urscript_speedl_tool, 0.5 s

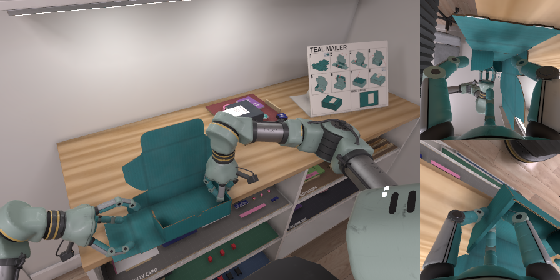R 46 620 529, 0 100 1, -87 0 -50, 1, tips 0 -10 143, 5 6 142, -6 6 142. L -192 586 401, 76 53 39, -65 51 56, 85, tips 0 51 147, 43 -25 146, -43 -25 146. Base. Camera 650, 2 62 79, 100 -3 0

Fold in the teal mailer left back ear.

speedl(in_tool([-0.001, -0.001, 0.000, 0.00, 0.00, 0.00]), a=5) # right
rq_move(223) # right
set_thumb([0.000, 0.000, 0.000]) # right
set_index([0.000, 0.000, 0.000]) # right
set_middle([0.000, 0.000, 0.000]) # right
speedl(in_tool([-0.065, 0.059, 0.062, 0.01, 0.10, 0.42]), a=5) # left
rq_move(102) # left
set_thumb([0.000, 0.000, 0.000]) # left
set_index([0.000, 0.000, 0.000]) # left
set_middle([0.000, 0.000, 0.000]) # left
set_base([0.000, 0.000, 0.000])
